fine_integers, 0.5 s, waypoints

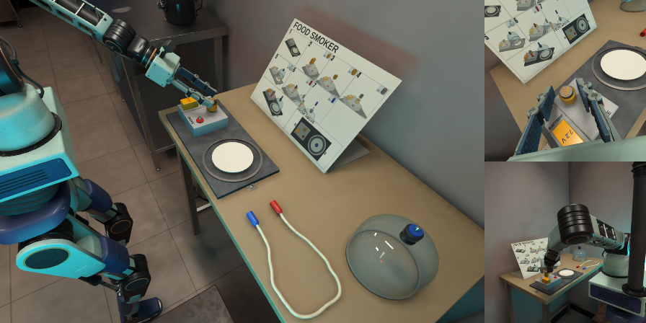R 489 50 105, 67 -46 -58, -57 -82 0, 48. Base. Camera 204 -604 586, 37 56 -74, 86 -51 4
48852,5005,10487,24560,-7712,12658,4774,0,0,0

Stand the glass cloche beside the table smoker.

48218,5458,11489,24558,-7721,12661,5993,-1,11,1
